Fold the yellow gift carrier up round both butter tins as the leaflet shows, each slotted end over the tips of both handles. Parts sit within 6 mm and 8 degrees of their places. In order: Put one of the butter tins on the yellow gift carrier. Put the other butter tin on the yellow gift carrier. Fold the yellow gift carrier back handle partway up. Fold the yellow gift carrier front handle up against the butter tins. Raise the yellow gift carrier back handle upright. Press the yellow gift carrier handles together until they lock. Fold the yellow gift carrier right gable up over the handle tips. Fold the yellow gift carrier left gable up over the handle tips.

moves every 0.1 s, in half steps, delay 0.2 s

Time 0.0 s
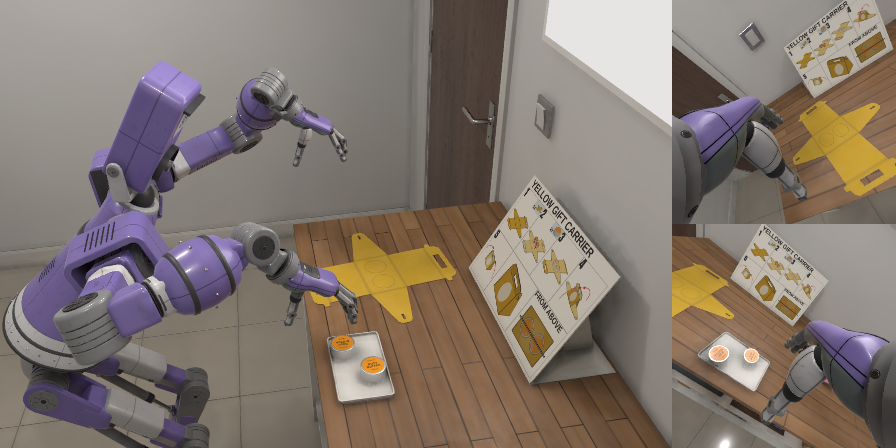C533 R483712495500600500598500519096t515488623i521606624m504606625r487607622e397674449 L482692618500600500402500481096t515512623i521394624m504394625r487393622e428692663

hold
B500498500
B501493499
B503487497
B504480495
B505474494
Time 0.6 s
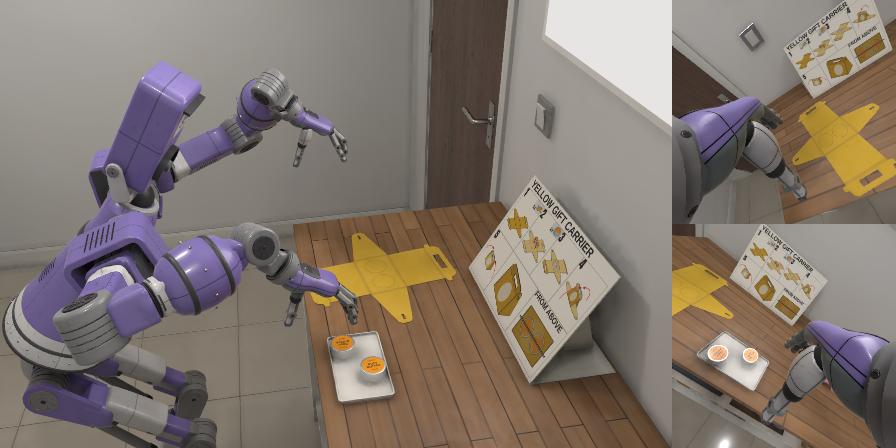C533 R483712491500600500598500519096t515488623i521606624m504606625r487607622e397674446 L483692615500600500402500481096t515512623i521394624m504394625r487393622e429692660

B506468494
B507466493
B507464492
B507464492
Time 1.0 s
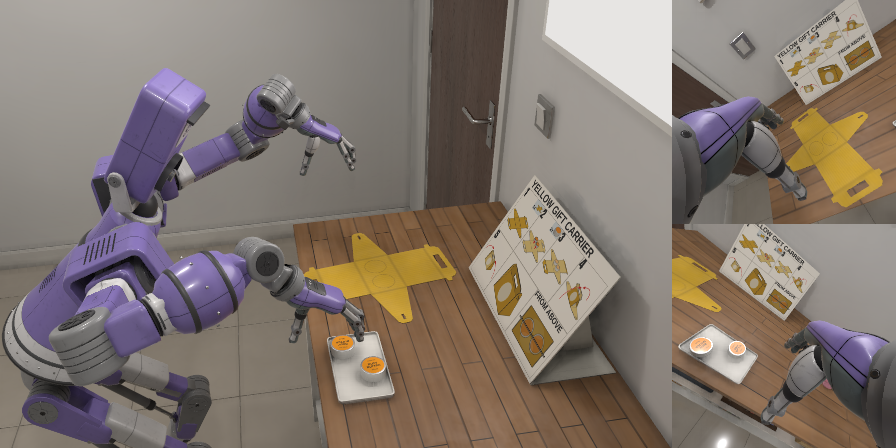C533 R486712478500600500599500517096t515488623i521606624m504606625r487607622e400674434 L488692602500600500401500483096t515512623i521394624m504394625r487393622e435692648

B506465493
B506468493
B505471494
B504477495
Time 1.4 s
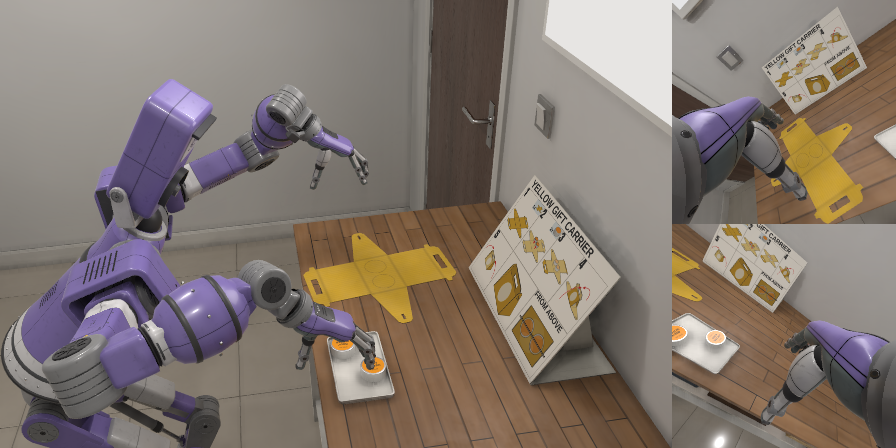C533 R490712460500600500599500515096t515488623i521606624m504606625r487607622e402675419 L495692583500600500401500485096t515512623i521394624m504394625r487393622e443692632

B503483496
B502490498
hold
hold
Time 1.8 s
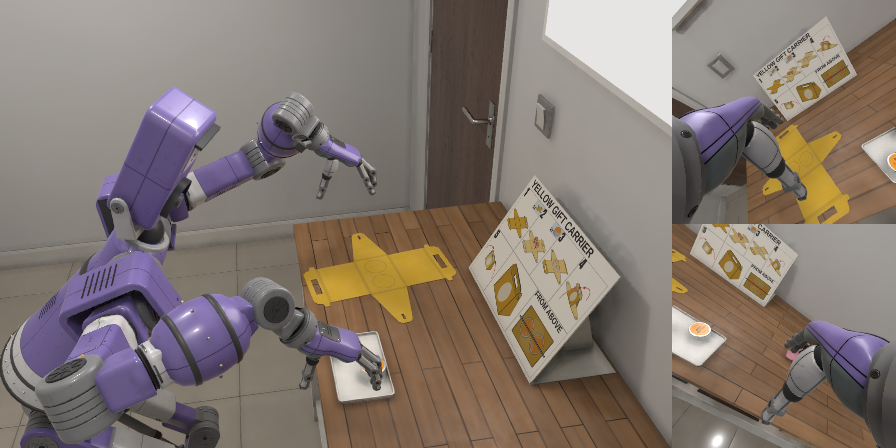C533 R492712453500600500599500514096t515488623i521606624m504606625r487607622e403675411 L498692576500600500401500486096t515512623i521394624m504394625r487393622e446692624

hold
hold
hold
hold
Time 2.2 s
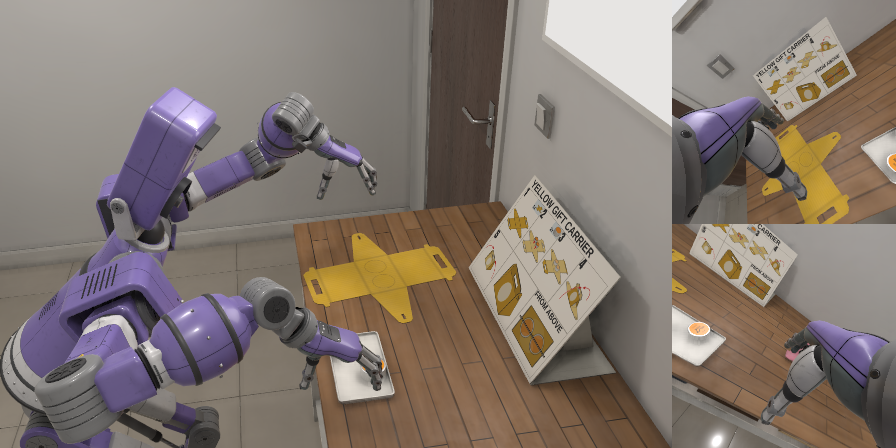C533 R492712453500600500599500514096t515488623i521606624m504606625r487607622e404674412 L498692576500600500401500486096t515512623i521394624m504394625r487393622e446692624

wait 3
Li501500500r500513502
Li502500500m501500500r501546492
Li502500500m502500500r502561468
Lm502500500r502549450
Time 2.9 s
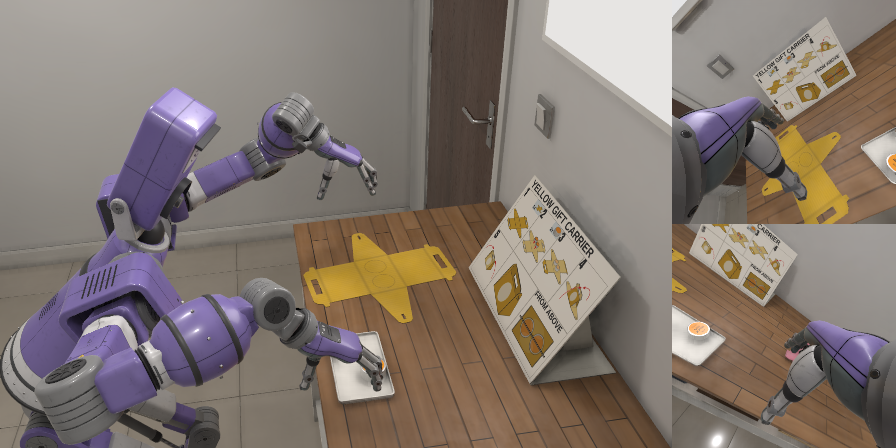C533 R492712453500600500599500514096t515488623i521606624m504606625r487607622e404674411 L498692576500600500401500486096t515512623i522395624m504394625r488412623e446692624

Lr502521458
hold
Lr500501493
Lr500500495
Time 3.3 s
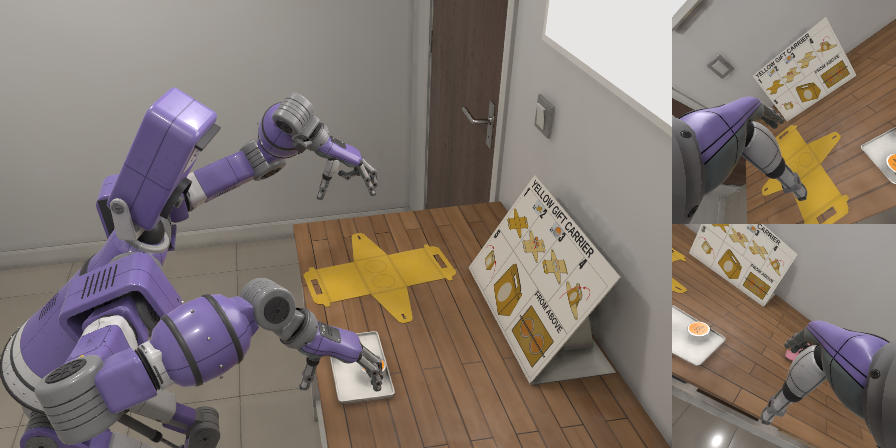C533 R492712453500600500599500514096t515488623i521606624m504606625r487607622e404674411 L498692576500600500401500486096t515512623i523394624m506394625r490460573e446692624

L502506491500502500500r500499496
L510528463502508498500e508508490
L519566420505520497500e516516478
L518604377505532497500e523526466
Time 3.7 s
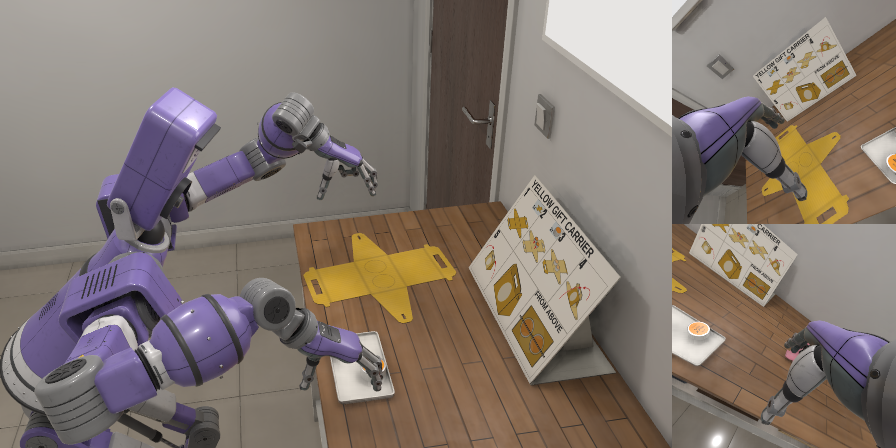C533 R492712453500600500599500514096t515488623i521606624m504606625r487607622e404675411 L499694573501600500401501488096t515512623i523394624m506394625r490460567e447693623

L502632346502542498500e527534457
L479644343498546500500e525542457
L458634360497544503500e520538463
L451612390495536505500e514532470
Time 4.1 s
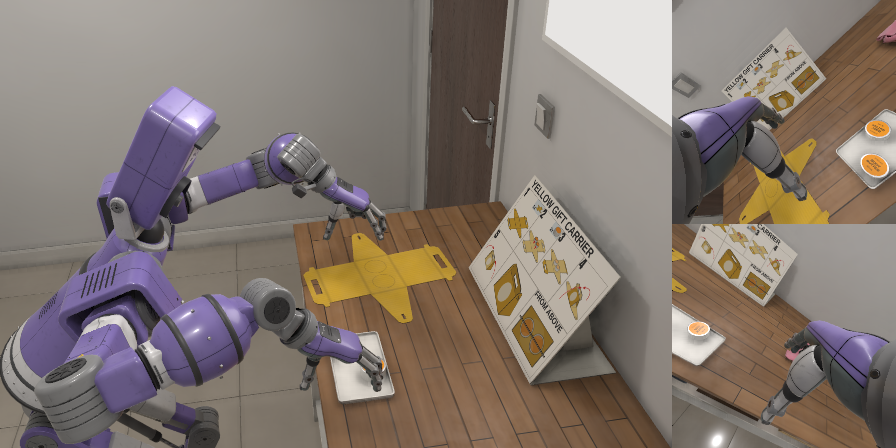C533 R492712453500600500599500514096t515488623i521606624m504606625r487607622e404674411 L499719545502600503401502515096t515512623i523394624m506394625r490460566e452699615

L466564438495520503500e507518484
L484526475
L495506495498502500500
hold
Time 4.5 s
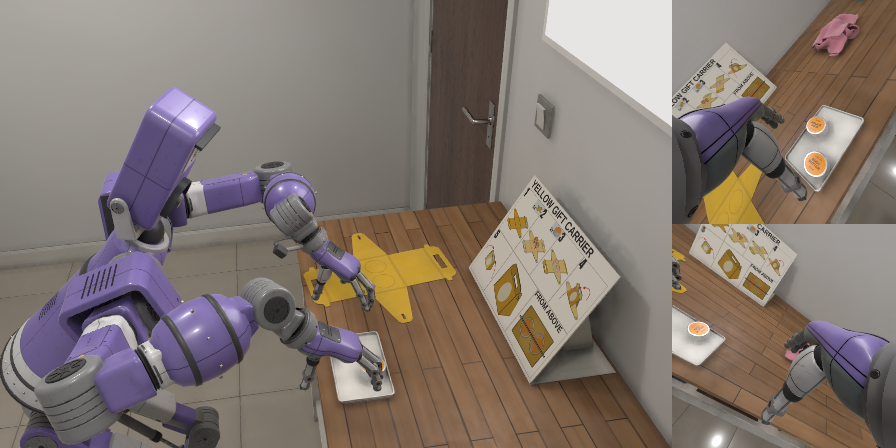C533 R492712453500600500599500514096t515488623i521606624m504606625r487607622e404674411 L492734530500600501405500532096t515512623i523394624m506394625r490460566e454703610

hold
L500516502t500497501i500506501m500503500
L502534502t500492501i500512501m500509500
L502550500498502500500t500488501i501514501m500512500
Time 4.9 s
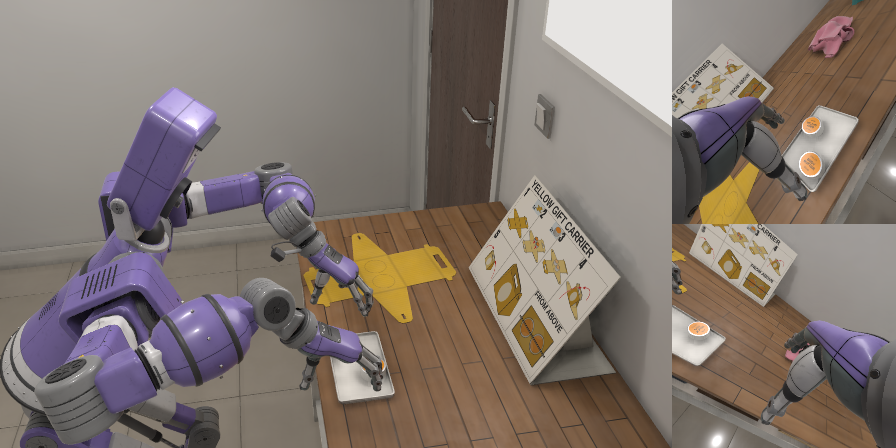C533 R492712453500600500599500514096t515488623i521606624m504606625r487607622e404674411 L492736530500600500405500532096t515512623i523396625m506394625r490460566e454704611

L500554500t500488500i501505500m500512500
L500556502500500500500t500496500i500504500m500505500
L500552502t500499500i500501500m500501500
L500544500t500494501i500505500m500503500r500500499
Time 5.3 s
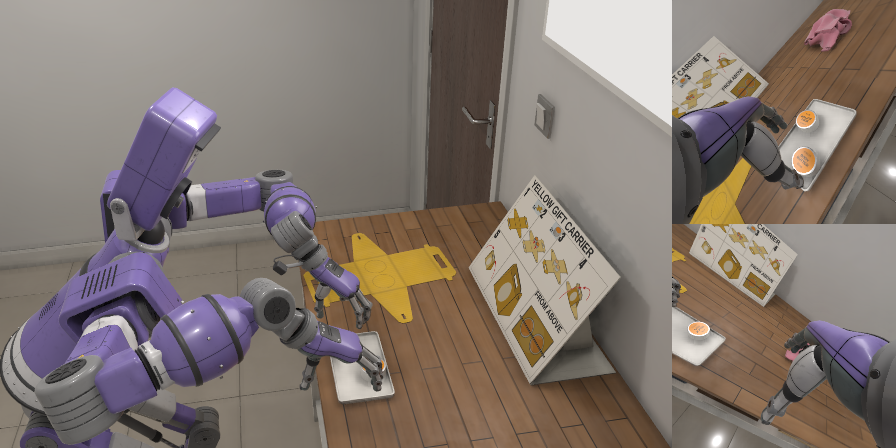C533 R492712453500600500599500514096t515488623i521606624m504606625r487607622e404674411 L492748530500600500406500533076t515499624i524409626m506408625r490460566e453711612

L500536500t500497500i500501500m500502500
L500520500t500495500i500501500m500502500e498504502
L500508500t500501500i500498500
Li500499500
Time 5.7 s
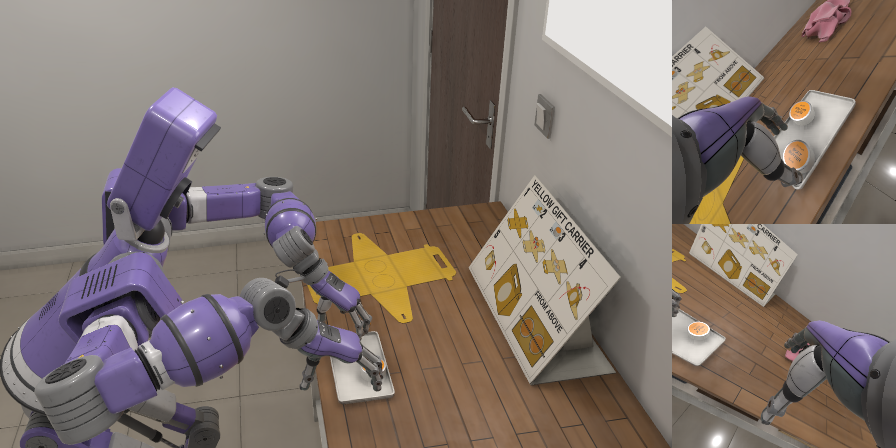C533 R492712453500600500599500514096t515488623i521606624m504606625r487607622e404675411 L492754530500600500405500533070t515495625i524411626m506410625r490460566e452715612

Lt500502500
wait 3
L500512500
L502524498
L502532498
